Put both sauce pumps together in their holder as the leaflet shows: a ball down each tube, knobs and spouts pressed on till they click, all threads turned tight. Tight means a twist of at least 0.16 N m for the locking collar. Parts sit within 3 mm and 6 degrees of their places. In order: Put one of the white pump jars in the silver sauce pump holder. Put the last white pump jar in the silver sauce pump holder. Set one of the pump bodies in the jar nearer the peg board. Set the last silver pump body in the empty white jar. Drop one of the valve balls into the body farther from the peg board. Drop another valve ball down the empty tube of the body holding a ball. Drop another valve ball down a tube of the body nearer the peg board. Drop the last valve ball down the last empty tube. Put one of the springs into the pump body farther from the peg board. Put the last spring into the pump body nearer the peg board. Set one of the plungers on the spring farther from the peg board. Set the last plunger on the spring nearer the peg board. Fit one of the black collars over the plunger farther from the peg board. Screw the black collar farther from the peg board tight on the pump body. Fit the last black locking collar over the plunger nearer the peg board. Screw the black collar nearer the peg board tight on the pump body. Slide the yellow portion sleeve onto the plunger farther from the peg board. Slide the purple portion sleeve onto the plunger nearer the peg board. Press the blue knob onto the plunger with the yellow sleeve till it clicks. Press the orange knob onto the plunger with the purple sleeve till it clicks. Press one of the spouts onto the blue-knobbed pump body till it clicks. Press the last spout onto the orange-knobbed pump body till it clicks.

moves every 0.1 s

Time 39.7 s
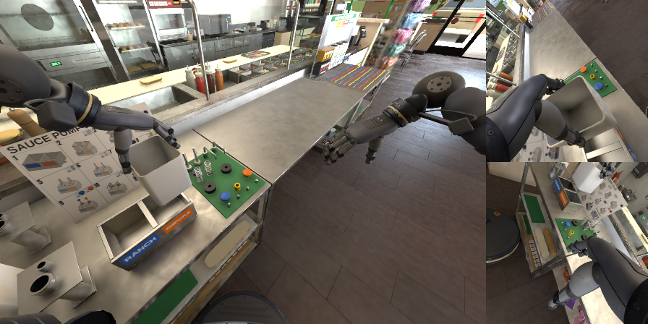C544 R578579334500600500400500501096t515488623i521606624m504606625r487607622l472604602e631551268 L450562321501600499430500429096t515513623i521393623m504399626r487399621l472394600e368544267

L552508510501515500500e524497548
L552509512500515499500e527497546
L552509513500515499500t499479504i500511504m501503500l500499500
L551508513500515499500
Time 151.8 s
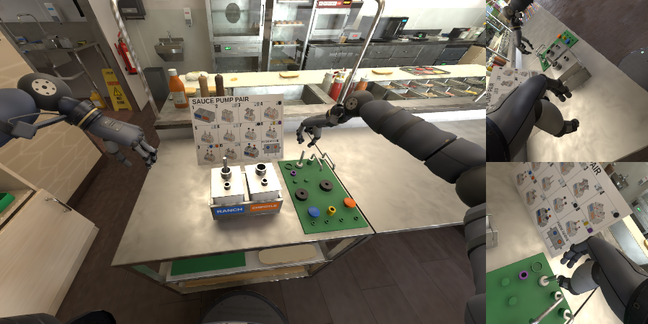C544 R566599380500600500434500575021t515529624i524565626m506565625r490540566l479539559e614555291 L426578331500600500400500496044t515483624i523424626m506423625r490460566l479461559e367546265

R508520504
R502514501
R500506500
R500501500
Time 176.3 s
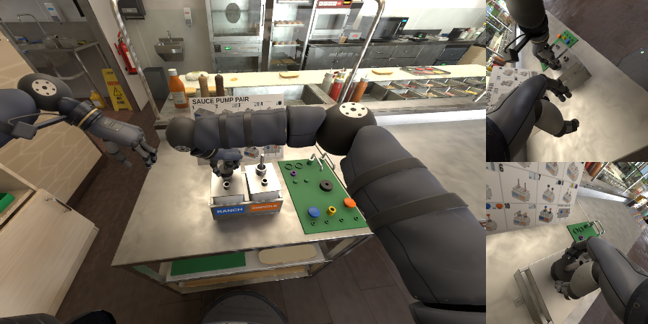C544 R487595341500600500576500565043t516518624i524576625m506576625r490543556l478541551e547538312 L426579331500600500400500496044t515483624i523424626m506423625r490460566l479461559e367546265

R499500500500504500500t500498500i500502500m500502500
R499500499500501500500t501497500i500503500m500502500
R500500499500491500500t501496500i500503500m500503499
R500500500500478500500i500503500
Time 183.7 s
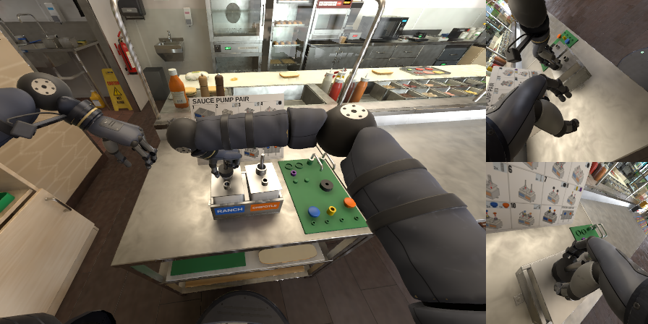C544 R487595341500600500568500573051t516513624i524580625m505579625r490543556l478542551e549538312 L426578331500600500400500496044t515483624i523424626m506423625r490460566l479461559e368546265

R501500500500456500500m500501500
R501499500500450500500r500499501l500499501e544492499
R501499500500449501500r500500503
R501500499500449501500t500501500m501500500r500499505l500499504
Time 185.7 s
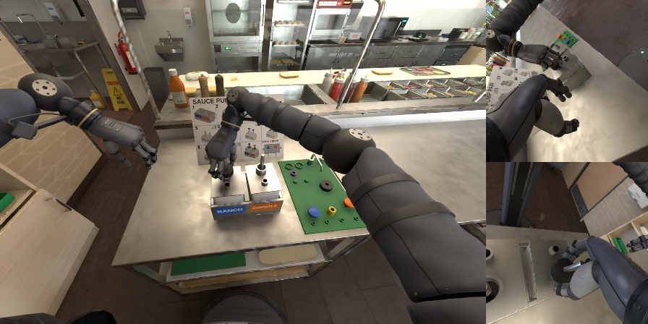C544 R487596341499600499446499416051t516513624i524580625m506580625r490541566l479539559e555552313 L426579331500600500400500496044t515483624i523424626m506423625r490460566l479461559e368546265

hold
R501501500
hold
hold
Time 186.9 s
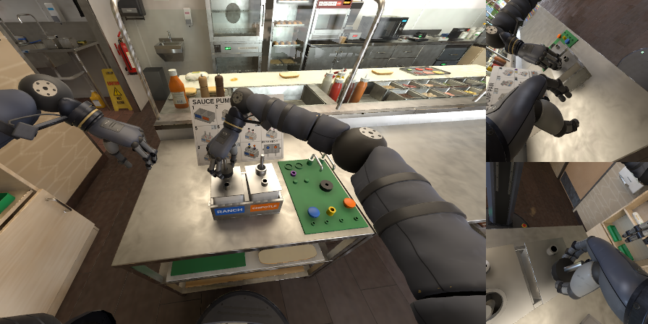C544 R487596341501600500429500430042t515518624i524575625m506575625r490541562l479539556e561551313 L426579331500600500400500496044t515483624i523424626m506423625r490460566l479461559e367546265

R501500499501546500500m500486496l500501498
R501500499501550500500r500500497l500500498e549491491
R501500500500550501500t503529492r500500497l500500498
R501500500500545501500e527469491
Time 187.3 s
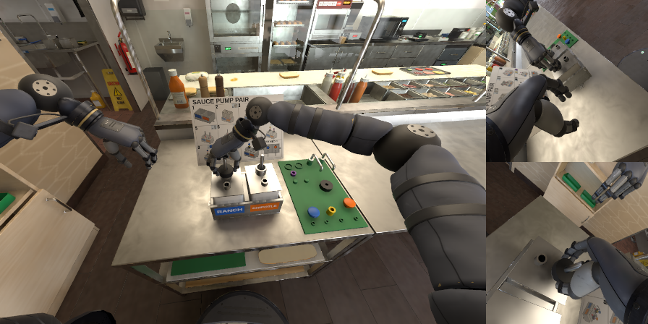C544 R487596341500600500400500497041t514518624i524574625m506575625r490541559l479540553e580548310 L426579331500600500400500496044t515483624i523424626m506423625r490460566l479461559e367546265

R501500500500539500500r500501497l500501498
R501500500500536500500
R500500500500535500500e499462493
R501500500500535500500i498487497r499501499l500501499e492468495
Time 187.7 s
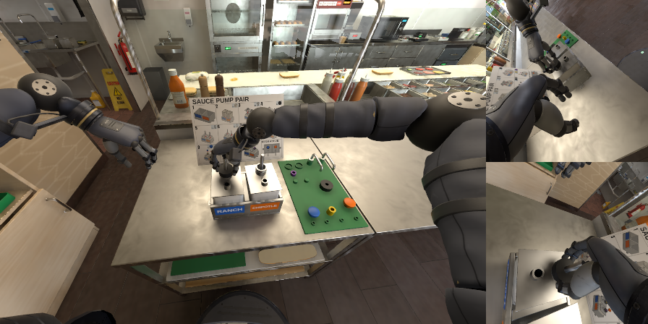C544 R487596341500600500413500549041t514519624i524575625m506576625r490541557l478541552e584531307 L426578331500600500400500496044t515483624i523424626m506423625r490460566l479461559e367546265

R501500499500536499500e493491500
R500500499500539499500e491512506
R500500501500542500500
R500500501500538500500
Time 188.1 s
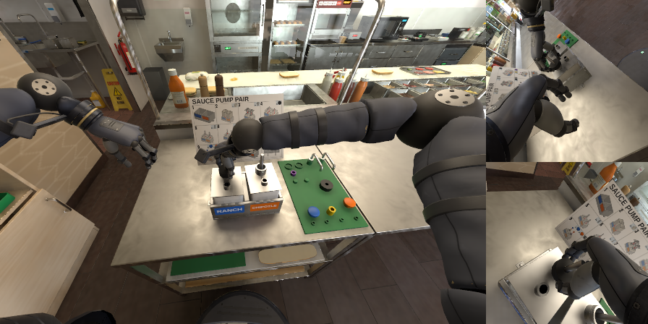C544 R487596340499600500455500589041t514519624i524575625m506575625r490542556l478542551e579531308 L426578331500600500400500496044t515483624i523424626m506423625r490460566l479461559e367546265

R499500501501531499500
R499500500500530499500
R500500500500532500500
R500500500500529500500t505528492r500501499
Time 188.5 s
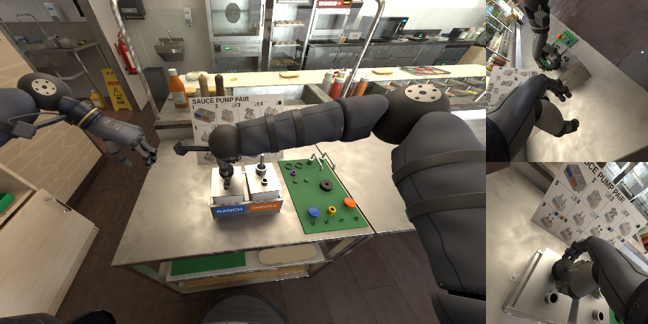C544 R487596340499600500500500600041t514519624i524575625m506576625r490542556l478542551e568530310 L426578331500600500400500496044t515483624i523424626m506423625r490460566l479461559e367546265

R500499500500523499500
R500499500499513499500
R500500500499505500500
R500499500500501500500
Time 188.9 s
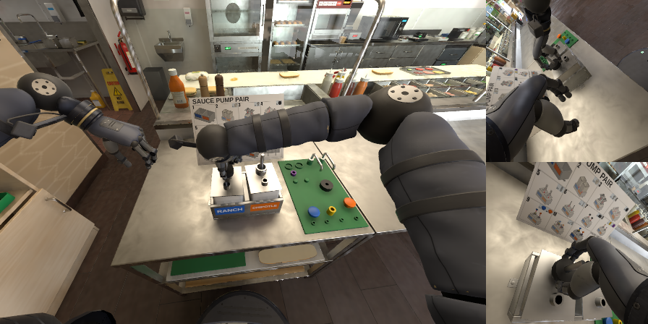C544 R487596341500600500517500599041t514519624i524575625m506575625r490543556l478542551e562530311 L426578331500600500400500496044t515483624i523424626m506423625r490460566l479461559e368546265

hold
hold
hold
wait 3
R500498500500507500500
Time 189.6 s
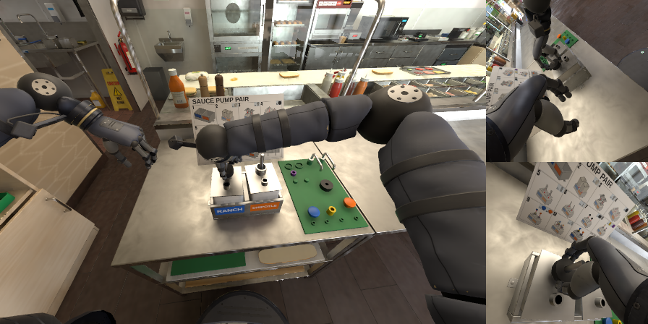C544 R487596341500600500518500598041t515519624i524575625m506575625r490543556l478542551e562530311 L426578331500600500400500496044t515483624i523424626m506423625r490460566l479461559e367546265

R500498500500513500500
R499499500500514500500e486497500
R499499499500512500500
R499498499500508500500
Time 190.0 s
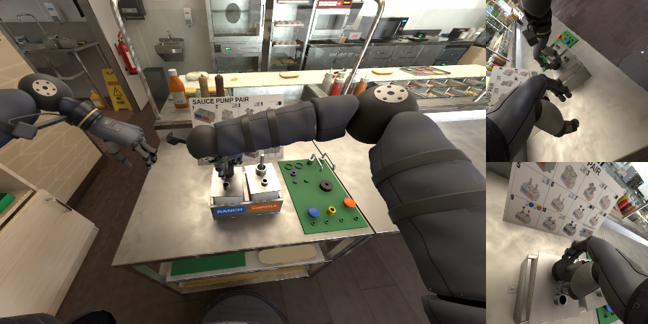C544 R487596341500600500535500593041t513519624i524575625m507576625r490543556l478542551e557530311 L426579331500600500400500496044t515483624i523424626m506423625r490460566l479461559e368546265

hold
Rt508528492m499485495
hold
R499499500500501500500
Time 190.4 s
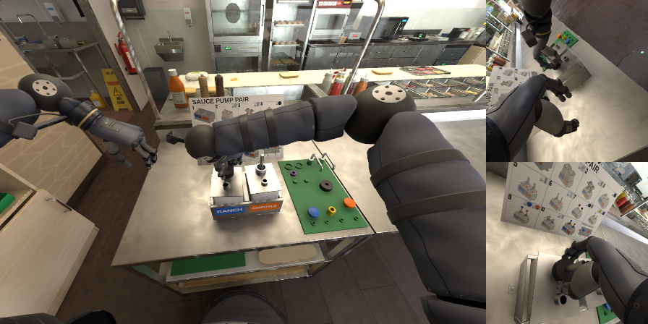C544 R487596340500600500537500593041t513519624i524575625m506576625r490543556l478542551e556530311 L426579331500600500400500496044t515483624i523424626m506423625r490460566l479461559e367546265

R499499500500507500500
R499498500500512500500e491510502
R499498500500514500500t509528493e491516503
R500499499500513500500e492517503
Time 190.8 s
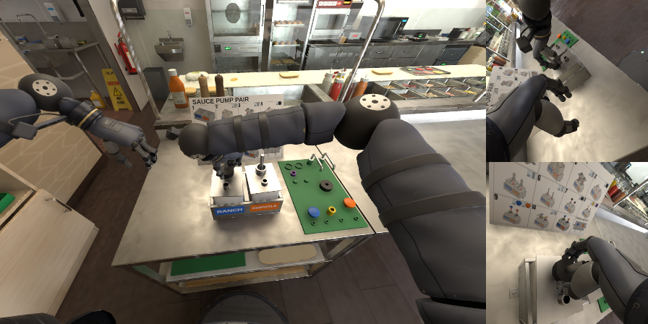C544 R487596341500600500551500586041t513519624i524574625m506576625r490543556l478542551e554534312 L426579331500600500400500496044t515483624i523424626m506423625r490460566l479461559e367546265

R500499499500508500500
hold
hold
Rt510528492i497486497
Rt508522495i498490498m499488497
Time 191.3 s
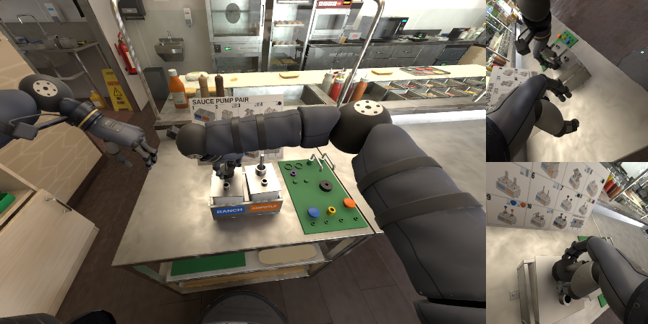C544 R487596341500600500554500584041t513519624i524575625m506576625r490543556l478542551e553537312 L426579331500600500400500496044t515483624i523424626m506423625r490460566l479461559e367546265

R500498499500503500500t503507499i499497499m500496499
R501498499500504500500t500499500i501501500m500501500
R501499499500504500500t500498500i500502500m500502500
R501499499500504500500t500497500i500503500m500503500
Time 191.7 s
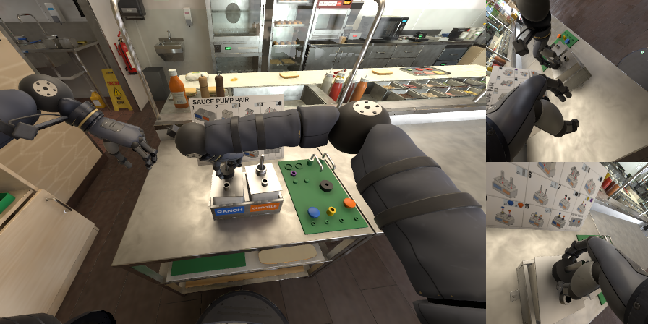C544 R487596341500600500557500582045t512517624i524577625m506578625r490543556l478542551e552537312 L426579331500600500400500496044t515483624i523424626m506423625r490460566l479461559e368546265

R501499499500501500500t500496500i500504500m500503500
R501500499500497500500t501496500i500504500m500504500r500498504l501498502
R500500500500488500500t502497500m500501500r500499503l501497503
R500500500500478500500t502499500i499500500m500499500r500498507l500499504
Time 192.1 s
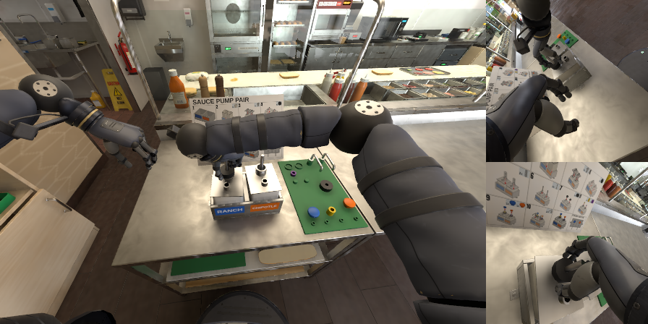C544 R487596340500600500551500586053t513513624i524581625m506582625r490541558l479540553e554537312 L426579331500600500400500496044t515483624i523424626m506423625r490460566l479461559e368546265

R501500500500466500500t502500500r500499504l500499503
R501500500500456500500t501501500e541496497
R502500500500452500500i500499500m500499500r500500502l500500502
R501499499500451500500r500500502l501500502
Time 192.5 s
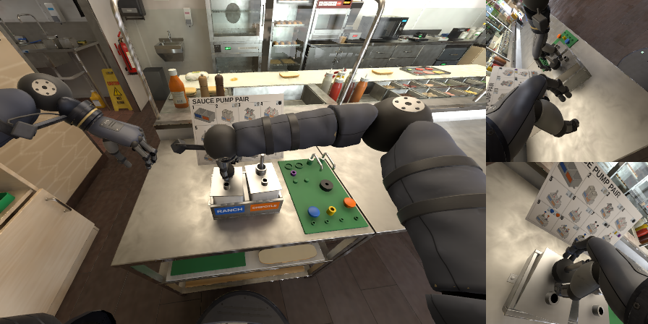C544 R487596341501600500493500600052t515513624i523580625m506580625r490540562l478539556e569535311 L426578331500600500400500496044t515483624i523424626m506423625r490460566l479461559e367546265

R500499499499450501500r500500502e542505492
R500500500499452501500r500500502l501500502
R501499501500461501500r500500502l500500502
R500499501500472501500
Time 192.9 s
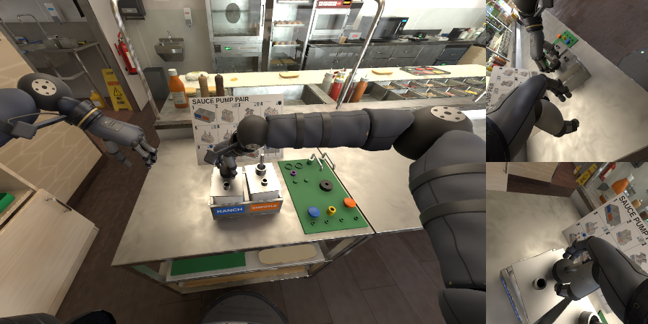C544 R487596340501600500431501572051t515514624i524580625m506580625r490540565l479539558e583539308 L426578331500600500400500496044t515483624i523424626m506423625r490460566l479461559e367546265

R500500500500485501500
R500500500
hold
hold
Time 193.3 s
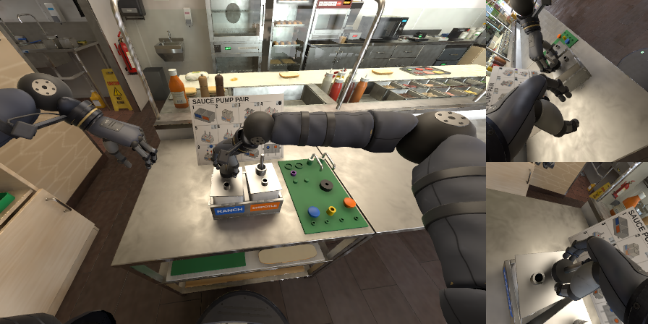C544 R488596340500600500422500562051t515514624i524580625m506580625r490540566l479539559e585540308 L426578331500600500400500496044t515483624i523424626m506423625r490460566l479461559e367546265

hold
hold
hold
R500501500
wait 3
R501500499500501500500t500508500i500492500m500491500
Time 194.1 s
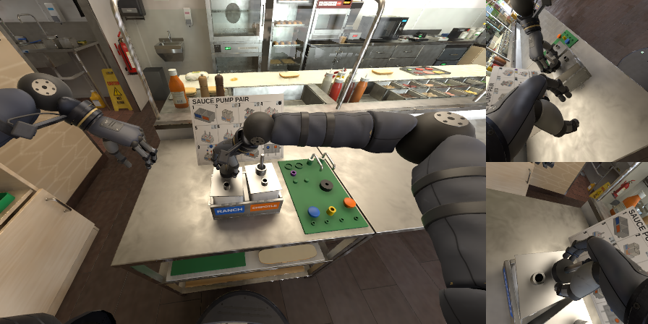C544 R487596340500600500422500562051t515514624i524580625m506580625r490540566l479539559e585540308 L426578331500600500400500496044t515483624i523424626m506423625r490460566l479461559e367546265

R501500499500503500500t500503500i500499500m500498500
R500500500500503500500t501512499i500495500m500495499r500500498l500500499
R500500500500504500500t502520496i499492499m500490497r500500497l501500497
R500500500500509500500t503528493i499487497m499486495
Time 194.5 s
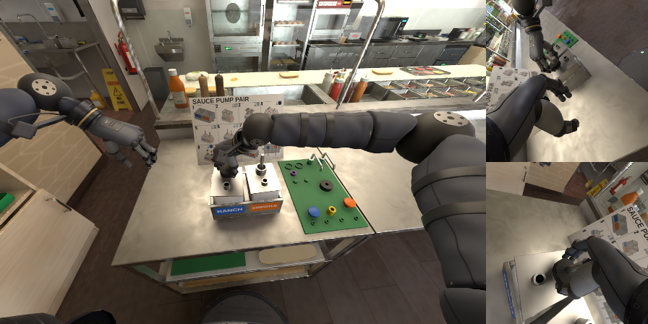C544 R488596340500600500424500565044t514518624i524576625m506577626r490540565l478539559e585540308 L426578331500600500400500496044t515483624i523424626m506423625r490460566l479461559e368546265

R500500500500514500500r500500497e495493501
R500500501500522500500t505528492i498486497m499484495r500500497l501501498
R500499501500527500500l501500498
R500499501501524500500t510528493r500500497l500500498
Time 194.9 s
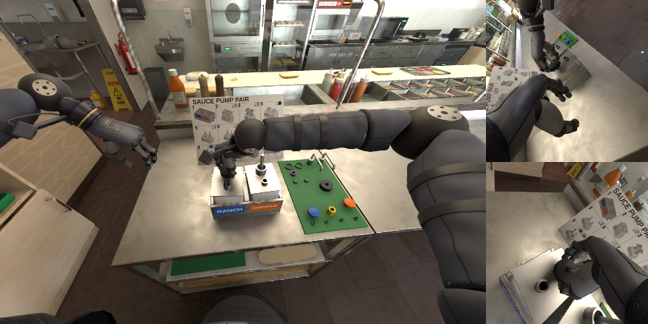C544 R487596340500600499448500585041t508519623i525574625m506577625r490540561l479540555e581538309 L426579331500600500400500496044t515483624i523424626m506423625r490460566l479461559e368546266

R500499501501518500500m499484496l500500498
R501499500500511500500t516529493r500501497l500500498
R501499500
Rt519529493r500501498l500501498
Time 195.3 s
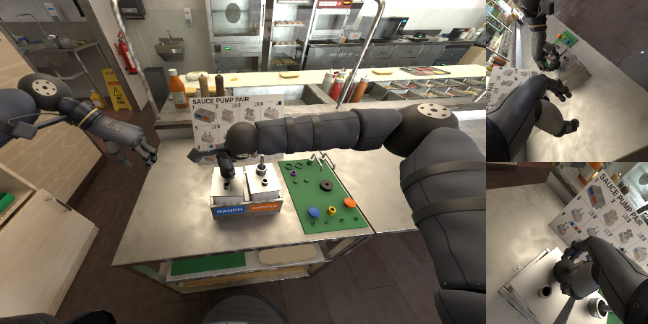C544 R487596340499600500462500592040t505520623i525573625m507576625r490541558l479540553e578537310 L426579331500600500400500496044t515483624i523424626m506423625r490460566l479461559e368546265

Rt520529492
Rt521529492r499501499
hold
Rt522530491i496487497r500501499l500501499
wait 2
R501498501500501499500t512515498i498493499m499492498
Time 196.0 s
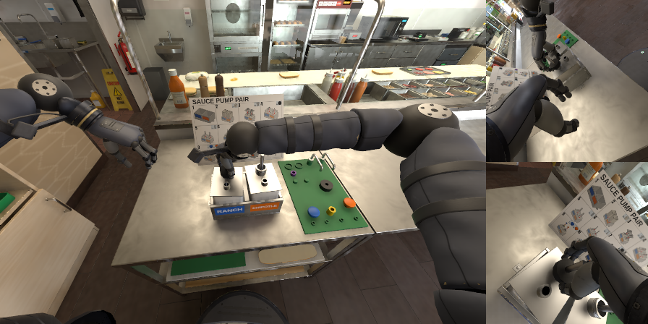C544 R487596340500600500461500592041t510519624i525574625m507577625r490542556l478542551e578537310 L426579331500600500400500496044t515483624i523424626m506423625r490460566l479461559e367546265

R502498501500500499500t499500500i501500500m500499500l500499501
R503499501500499500500t493499499i501501500m500501500
R503499501500498500500t493498499i500503500m500503500
Rt496497499i500504500m500504500
